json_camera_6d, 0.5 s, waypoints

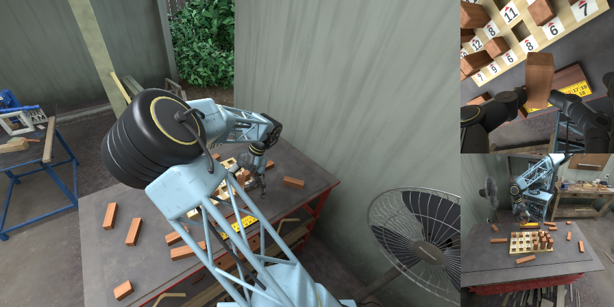R 46 129 856, -28 78 57, 96 25 12, 25, tips 0 -25 175, 30 95 176, 0 23 177, -30 94 176. Base. Camera 823, 0 -76 -65
{"arm": {"position": [0.046, 0.129, 0.856], "rotation": [0.049, -0.578, 0.815, 0.959, 0.254, 0.123], "gripper": 0.025, "thumb": [0.000, -0.025, 0.175], "index": [0.030, 0.095, 0.176], "middle": [0.000, 0.023, 0.177], "ring": [-0.030, 0.094, 0.176]}, "base": [0.000, 0.000, 0.000]}

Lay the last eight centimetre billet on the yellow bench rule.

{"arm": {"position": [-0.011, 0.211, 0.809], "rotation": [0.719, -0.148, 0.679, 0.630, 0.552, -0.546], "gripper": 0.010, "thumb": [0.000, 0.003, 0.162], "index": [0.030, 0.095, 0.176], "middle": [0.000, -0.019, 0.154], "ring": [-0.030, 0.094, 0.176]}, "base": [0.000, 0.000, 0.000]}
